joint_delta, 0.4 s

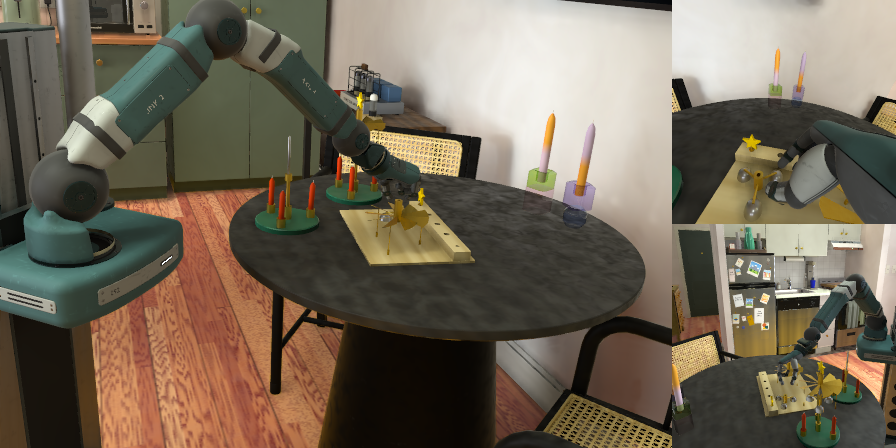R joints -57 41 91 -2 47, 418 616 827, -18 54 -82, 93 36 4, 12, tips 15 28 124, 15 66 126, 7 43 74. Torso joints 478. Base. Camera 781 -767 1296, -32 88 -36, 93 36 5

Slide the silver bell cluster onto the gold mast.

R501523479493510501t500500500i500500500m500500500 B500500500
